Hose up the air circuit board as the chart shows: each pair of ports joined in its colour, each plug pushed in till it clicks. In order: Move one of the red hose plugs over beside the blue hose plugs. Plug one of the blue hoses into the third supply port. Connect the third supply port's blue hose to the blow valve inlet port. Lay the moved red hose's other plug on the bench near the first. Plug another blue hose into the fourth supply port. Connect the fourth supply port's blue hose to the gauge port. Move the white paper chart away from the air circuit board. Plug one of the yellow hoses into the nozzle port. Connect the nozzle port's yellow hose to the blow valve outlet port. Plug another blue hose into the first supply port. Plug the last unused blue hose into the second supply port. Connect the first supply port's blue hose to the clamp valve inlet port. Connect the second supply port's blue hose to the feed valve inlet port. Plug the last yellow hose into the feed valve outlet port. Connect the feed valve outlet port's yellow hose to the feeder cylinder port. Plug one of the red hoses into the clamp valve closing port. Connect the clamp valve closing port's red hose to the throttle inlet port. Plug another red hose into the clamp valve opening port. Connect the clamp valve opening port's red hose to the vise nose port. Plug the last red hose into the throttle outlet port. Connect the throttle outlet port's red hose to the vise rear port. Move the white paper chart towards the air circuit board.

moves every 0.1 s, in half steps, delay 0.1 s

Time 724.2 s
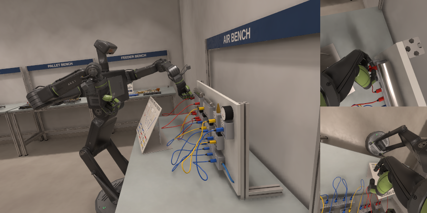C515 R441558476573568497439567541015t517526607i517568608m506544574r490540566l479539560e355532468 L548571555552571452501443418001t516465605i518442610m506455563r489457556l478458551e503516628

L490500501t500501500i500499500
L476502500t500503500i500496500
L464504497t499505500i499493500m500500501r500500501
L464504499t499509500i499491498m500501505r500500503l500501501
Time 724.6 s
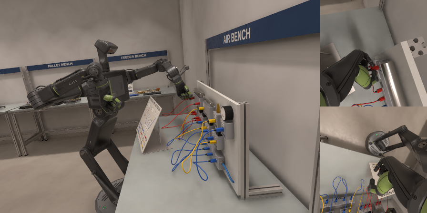C515 R442558476573568497439567541015t517526607i517568608m506544574r490540566l479539560e355532469 L544572555552570452501443418006t517468606i518439610m506455563r489457556l478458551e503516629

L478498500i499494498m500502507r500502506l501503504
L492496503t501501500i500498498m500502508r501504505l501503505
Li500501500m500500506r500502505l501501505
L500500504i500502500r500502503l500500504
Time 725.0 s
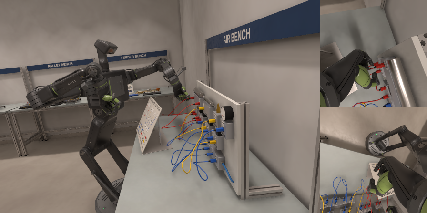C515 R441558476573568497439567541015t517526607i517568608m506544574r490540566l479539560e355532469 L541572555553570452501443418012t517473606i517433608m506457572r490460562l479461556e503516629

Lm500500502r500499503
Lr500500502
Lt500491501i501506500m500500501l501500501
Lt500495501r500500501
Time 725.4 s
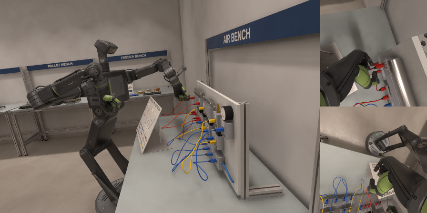C515 R442558476573568497439567541015t517526607i517568608m506544574r490540566l479539560e355532469 L541572555552570452501443418009t517470606i517436608m506457574r490460565l478461559e503516629

Lt500497500i501506499
Lt500500499i500505500
Li500503500
Lt500498500i500502500
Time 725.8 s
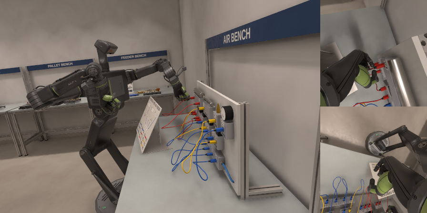C515 R442558476573568497439567541015t517526607i517568608m506544574r490540566l479539560e355532469 L541572555552570452501443418002t517466606i518442608m506457574r490460566l479461559e503516629

Lt500497500
Lt500499500i500503499
Lt501495497i502507496m500500498r500500498l500500498
Lt500499500i500502499m499500500r500500499l500501500
L502498504t501495498i501505497m500500498r500500498l500500499
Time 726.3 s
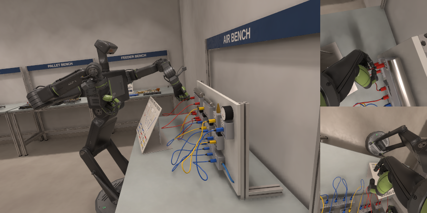C515 R442558476573568497439567541015t517526607i517568608m506544574r490540566l479539560e355532469 L541572555552570452501443418000t518463605i519446607m506457573r490460565l479461558e503516629

L508498503t500500501i499497501m500500501r500500501l500500501
L514498503t500500502
L520498504i499496502m500500502
L518498504r500500501
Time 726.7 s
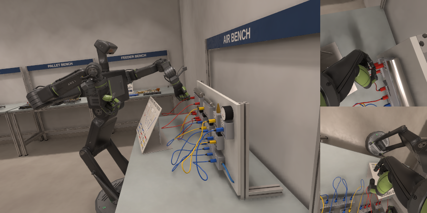C515 R441558476573568497439567541015t517526607i517568608m506544574r490540566l479539560e355532469 L542572555552570452501443418000t517463606i519443607m506457574r490460565l479461559e503516628

L522498504
hold
L523498506
L516498505t500500499
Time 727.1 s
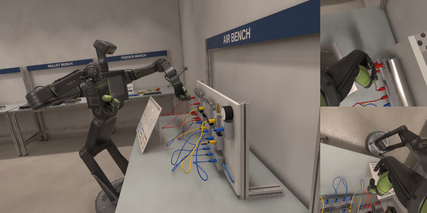C515 R441558476573568497439568541015t517526607i517568608m506544574r490540566l479539560e355532468 L542572554552570452501443418000t517463607i518442607m506457574r490460566l479461559e503517628

L503498506i499500502
L496498504i499500502
hold
Li500501501
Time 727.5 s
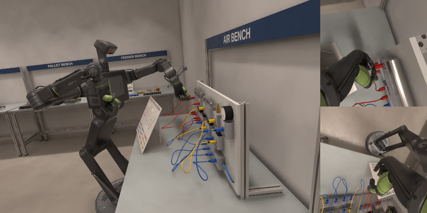C515 R442558476573568497439567541015t517526607i517568608m506544574r490540566l479539560e355532468 L543572555553570452501443418000t517463606i518442609m506457574r490460566l479461559e503516629

hold
hold
Li500501499
hold
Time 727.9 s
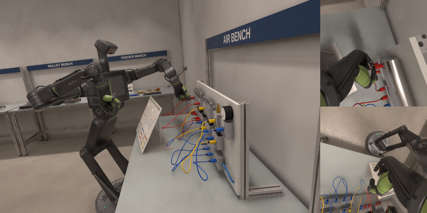C515 R442558476573568497439567541015t517526607i517568608m506544574r490540566l479539560e355532469 L542572555553570452501443418000t517463606i518442609m506457574r490460566l479461559e503516628

L498498502
Li500502499
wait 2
L480486506504508502500t500512500i499488498
L464472507508518503500t500512501i498484498
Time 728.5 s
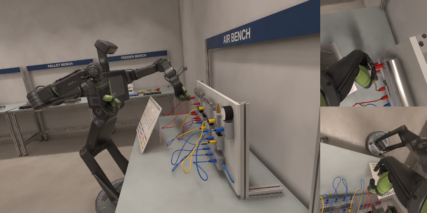C515 R442558476573568497439567541015t517526607i517568608m506544574r490540566l479539560e355532469 L541571555551571451500444417001t517465606i518442608m506457574r490460566l479461559e503515629

L452464500514530505500t500512501
L447464489520542504500t499505500i499495500e489468487
L446470483524548504500t500502500i500501501e486468479
L452474484526548502500
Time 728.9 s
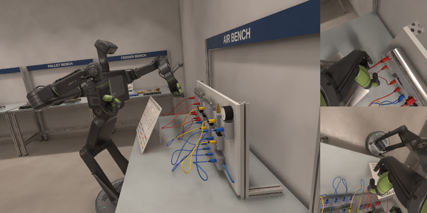C515 R441558476573568497439567541015t517526607i517568608m506544574r490540566l479539560e355532469 L529564553535579450477455414018t517476607i517429607m506457574r490460566l479461559e501509628

L457478486524548502500
L457478490522548500500
L457480494522548500500
L458482498522550500500
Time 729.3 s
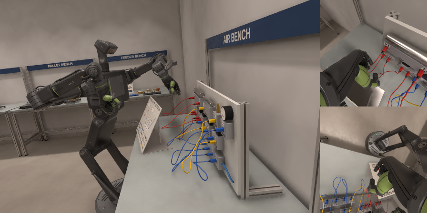C515 R442558476573568497439567541015t517526607i517568608m506544574r490540566l479539560e355532469 L519561550518588456447471421018t517476607i517430608m506457574r490460566l479461559e499504626

L458484500520550500500
L458486502520548498500
L460486504520550498500
L460488504520550498500
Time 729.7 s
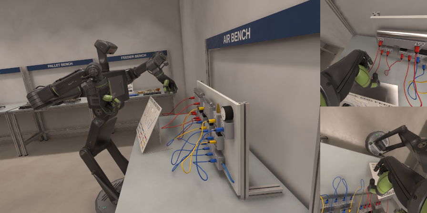C515 R442558476573568497439567541015t517526607i517568608m506544574r490540566l479539560e355532469 L510558550504594466420483442018t517476607i517430608m506457574r490460566l479461559e497501627

L460490506520550498500
L460490506520550498500
L462490505518550498500
L464490503518550498500
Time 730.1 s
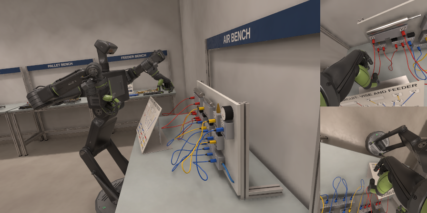C515 R442558476573568497439567541015t517526607i517568608m506544574r490540566l479539560e355532469 L501556551496598480404491474018t517476607i517430608m506457574r490460566l479461559e496498628

L468492499518550496500
L469494495518548496500
L475496492516544495500
L481496492512538495500
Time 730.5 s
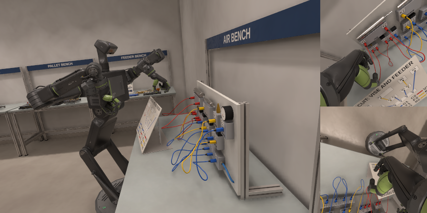C515 R442558476573568497439567541015t517526607i517568608m506544574r490540566l479539560e355532469 L495556550495600496400496508018t517476607i517430608m506457574r490460566l479461559e495497628

L490498495508528495500
L496498498504520496500
L498498500
hold
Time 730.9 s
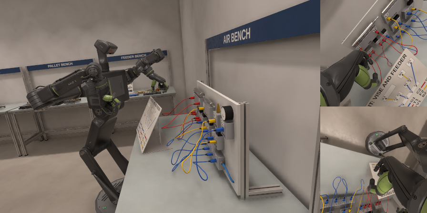C515 R442558476573568497439567541015t517526607i517568608m506544574r490540566l479539560e355532468 L494555549498600500403498523018t517476607i517430608m506457574r490460566l479461559e495497628

L498498504500500500500
hold
B500499501
B498495508
B494487522
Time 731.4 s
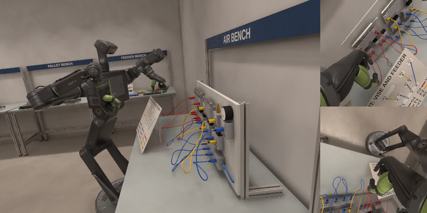C515 R442558476573568497438567541015t517526607i517568608m506544574r490540566l479539560e355532468 L494555550498600500403498523018t517476607i517430608m506457574r490460566l479461559e495497628

L496498500 B490478538
B487470551
B484464561
B483460568
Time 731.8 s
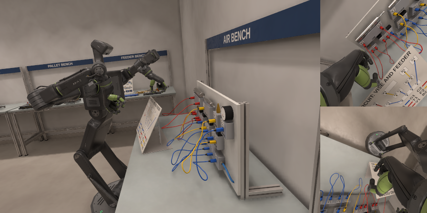C515 R449558475573568507433567532015t517526607i517568608m506544574r490540566l479539560e364532455 L490555555498600500400498509018t517476607i517430608m506457574r490460566l479461559e480497633

B483458571
B483458570
B484462565
B486467556
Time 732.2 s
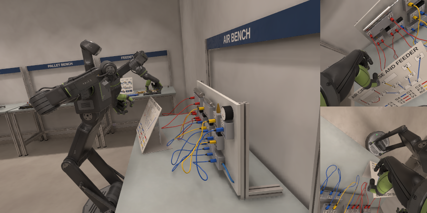C515 R460558474569568523428567518015t517526607i517568608m506544574r490540566l479539560e382532438 L483555561498600500401498488018t517476607i517430608m506457574r490460566l479461559e457497636

B489474545
B492483530
B496492514
hold
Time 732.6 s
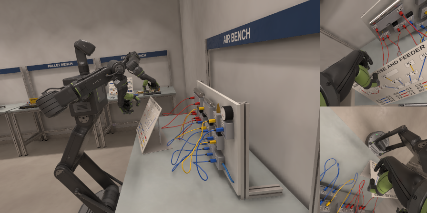C515 R465558475567568529427567510015t517526607i517568608m506544574r490540566l479539560e391532432 L480555564498600500402498478018t517476607i517430608m506457574r490460566l479461559e446497637

hold
hold
hold
hold
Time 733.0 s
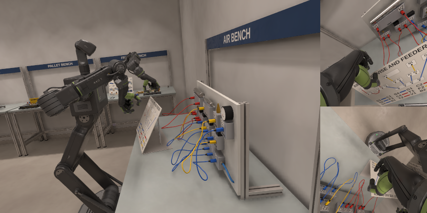C515 R465558476567568529427567510015t517526607i517568608m506544574r490540566l479539560e390532432 L480556565498600499402498479018t517476607i517430608m506457574r490460566l479461559e447497636

hold
hold
hold
L499498504
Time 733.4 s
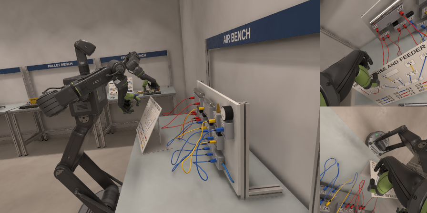C515 R465558476567568529427567510015t517526607i517568608m506544574r490540566l479539560e390532432 L480555565498600499402498479018t517476607i517430608m506457574r490460566l479461559e447497636

Lt500502502i500497504m500500502
Lt501509511i500488513m499498517r500501509l500500502
Lt502522517i501475517m498481539r499493535l501502520
Lt499530514i502473512m498448547r495462553l498483544
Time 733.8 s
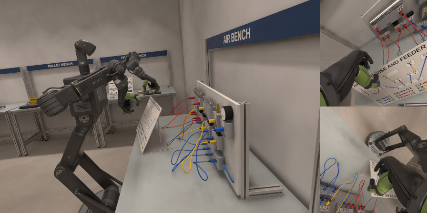C515 R465558476567568529427567510015t517526607i517568608m506544574r490540566l479539560e390532432 L480555565498600499402498479034t518485618i516417621m505455593r490462578l479462564e447497636

Lt498526506i505478503m499445533r498438544l494447544
Lt497516499m500456512r499441521l491436523
Lm500479500r500470503l495456502
R497498501 Lr500488498l499479493
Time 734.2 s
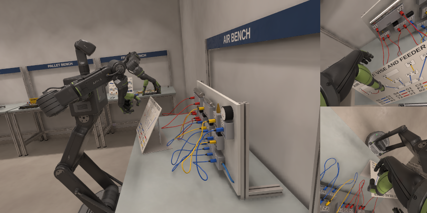C515 R465558476567568529427567510015t517526607i517568608m506544574r490540566l479539560e390532432 L480555565498600499402498479096t516511623i521395624m504397626r488398623l471403606e447497636

Li500499500r500495499
Ll500495497
hold
hold
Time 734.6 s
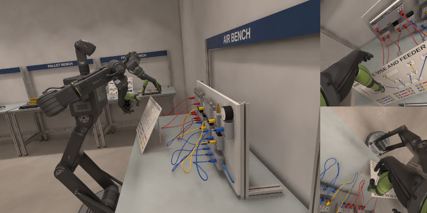C515 R465558476567568529427567510015t517526607i517568608m506544574r490540566l479539560e390532432 L480555565498600499402498479096t515512623i521394624m504394625r487393622l472398603e447497636

L499518504t499484501i500511501m500511500r500511500l500509504
L499538504t500483501i500512501m500512500r500512500l500510505
L499546504t500484501i500514500m500512500r500511500l500511505
L500544504t500487500i500511500m500512500r500511500l500513502
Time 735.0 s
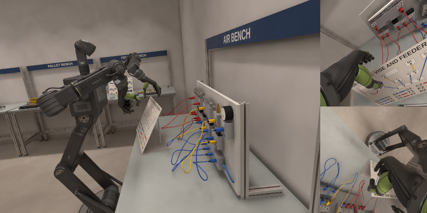C515 R465558476567568529427567510015t517526607i517568608m506544574r490540566l479539560e390532432 L480562565498600500402498479075t515496624i521407625m504405625r488405622l472408608e448500636

L500544504t500486500i500513500m500512500r500512500l500512501
L498544506500502500500t500487500i500513500m500512500r500512500l500511500
L496536505t500496500i500512500m500512500r500512500l500502499
L497528503t500498500i500505500m500507500r500510500l500503500
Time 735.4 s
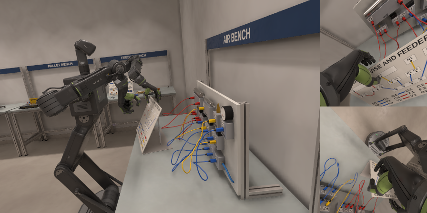C515 R465558476567568529427567510015t517526607i517568608m506544574r490540566l479539560e390532432 L480571565498600500402498479047t515483624i521422625m504420625r488419622l472422609e450505636

L495524502t500498500i500504500m500505500r500505500
L494522500m500503500r500503500l500502500
L496512500i500503500m500501500
Lt501486498i500508499m500505499
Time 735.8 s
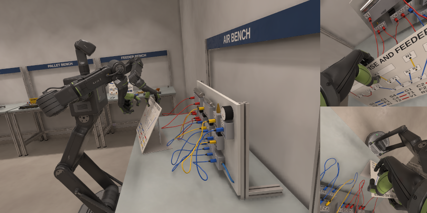C515 R465558476567568529427567510015t517526607i517568608m506544574r490540566l479539560e390532432 L480576565498600500402498479040t515481624i521426625m504425625r488425622l472424609e452507635

Lt500495500i500503500m500502500
L497498503t500502500i500498500m500501500
Lt499499501i500503501m500504501r500505500l500505500
Li500504500
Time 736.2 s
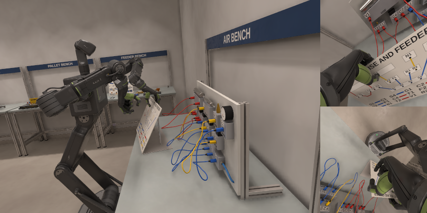C515 R465558476567568529427567510015t517526607i517568608m506544574r490540566l479539560e390532432 L480576565498600500402498479034t515477624i521429625m504428625r488426622l472424609e452507635

Lt500496500m500505500r500505500l500505500
Lt500496500i500506500m500506500r500505500l500505500
Lt500496500m500506500r500505500l500505500
Li500505500m500506500r500505500l500505500
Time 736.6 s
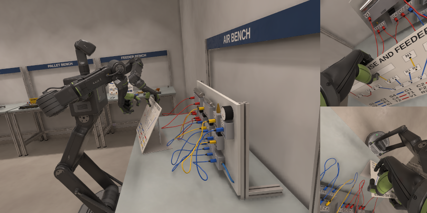C515 R465558476567568529427567510015t517526607i517568608m506544574r490540566l479539560e390532432 L480576565498600500402498479021t515471624i521436626m504435626r488433622l472431609e452507635

Lt500496500i500506500m500506500r500505500l501500500
Lt500496500i500506500m500506500r500505500l500499500
Lt500496500i500506500m500506500r500505500
Lt500496500i500500499m500506499r500506500
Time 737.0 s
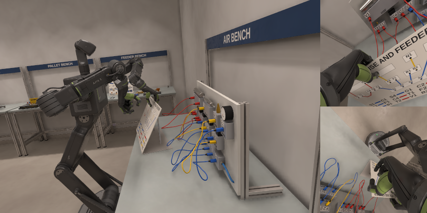C515 R465558476567568529427567510015t517526607i517568608m506544574r490540566l479539560e390532432 L480576565498600500402498479010t515467624i521442626m504442626r488439622l472431609e452507635

Lt500495500m500506499r500506500
Lt500495500m500506500r500506500
Lt500495500m500500499r500501499
Lt500493497i500503499m500502498r500502499l500501500
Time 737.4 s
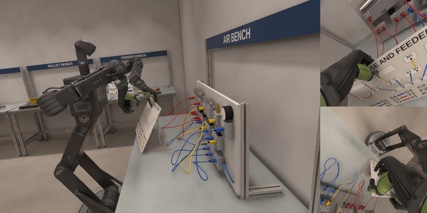C515 R465558476567568529427567510015t517526607i517568608m506544574r490540566l479539560e390532432 L480576565498600500402498479005t515463625i521440625m504446626r487444622l472431609e452507635

Lt502478490i499511496m500506496r500504498l500502500
Lt504466481i499518492m501512494r501506498
Lt505465479i499517492m501514493r501507497l501503500
Lt505467481r501508497l501503500
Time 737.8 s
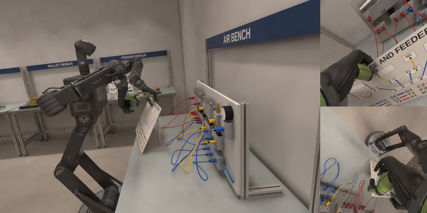C515 R465558476567568529427567510015t517526607i517568608m506544574r490540566l479539560e390532432 L480576565498600500402498480000t515458623i522445624m504446625r487444622l472433609e452507635

hold
L489490500l500502499
L477484498l500502499
L460478493
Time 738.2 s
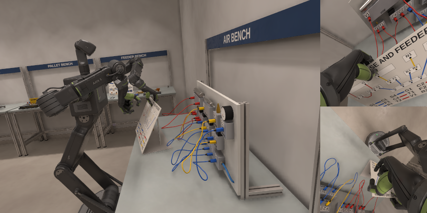C515 R465558476567568529427567510015t517526607i517568608m506544574r490540566l479539560e390532432 L478575565498600499402498480000t516458623i523445624m503446625r487444622l473437609e451506635

L448474491501498498500
L440472490
L442472491
L453468493
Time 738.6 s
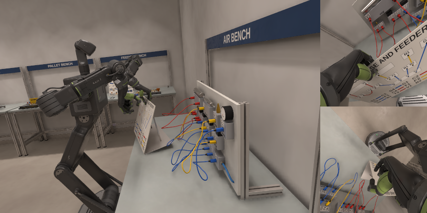C515 R465558476567568529427567510015t517526607i517568608m506544574r490540566l479539560e390532432 L466570562499600500402499479000t516458623i523445624m503447625r487447621l473437608e450502632

L468458494
L484442498t504467481i497518492m501513493
L493434502
L497454503
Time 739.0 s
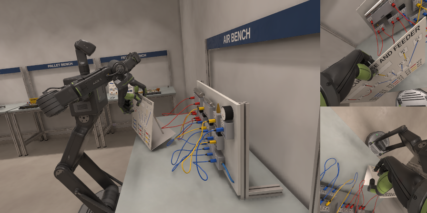C515 R465558476567568529427567510015t517526607i517568608m506544574r490540566l479539560e390532432 L462560561499600500402499479000t517458623i522445624m501449624r488450620l473437608e447496632

Lt503466480i498519491r500501500
L499494502
L499496502
Li501520490m504513493
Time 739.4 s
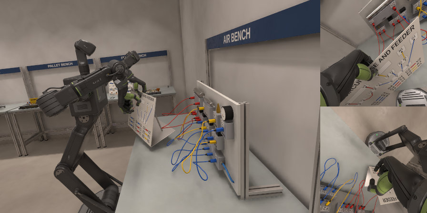C515 R465558476567568529427567510015t517526607i517568608m506544574r490540566l479539560e390532432 L462558561498600500402498479000t516458623i518444624m502449624r488451620l473437608e447496632

Lt503466481m503512493r501502500
hold
hold
Lt499467481m497511495
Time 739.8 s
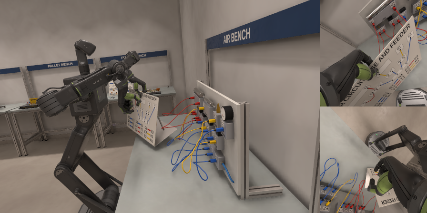C515 R465558476567568529427567510015t517526607i517568608m506544574r490540566l479539560e390532432 L462558562498600500402498479000t519458623i519445624m508449625r489453620l473437608e447496632

L499496504
Lm498512494r500502499
hold
Li502522490m504511493
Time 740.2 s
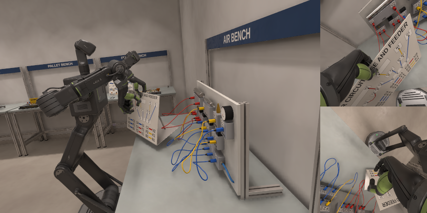C515 R465558476567568529427567510015t517526607i517568608m506544574r490540566l479539560e390532432 L462558562498600500402498479000t517457623i518444624m502450625r489454619l473437608e447496632

hold
L497496501500502500500
L499496502500504500500t499467481i501522489
L502496505500510500500
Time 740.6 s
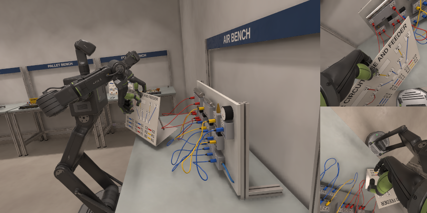C515 R465558476567568529427567510015t517526607i517568608m506544574r490540566l479539560e390532432 L462558562498600500402498480000t517457623i519444625m502451624r488454619l473437608e447496632

L506496507500516500500
L509496510500522500500
L513498511498526499500t497467481e496508533
L514500509498528499500e497512535
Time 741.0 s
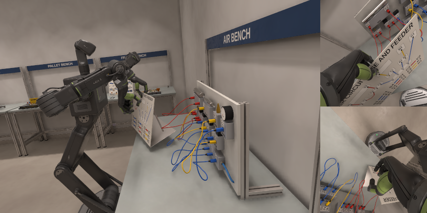C515 R465558476567568529427567510015t517526607i517568608m506544574r490540566l479539560e390532432 L465559563498600500400498496000t518458623i522444625m502450625r488453620l473437608e447498638

L514502509500530500500e497516535
L514504509500532500500e497520537
L515506512498530499500t496467481m503512493e497522537
L513506511498526499500
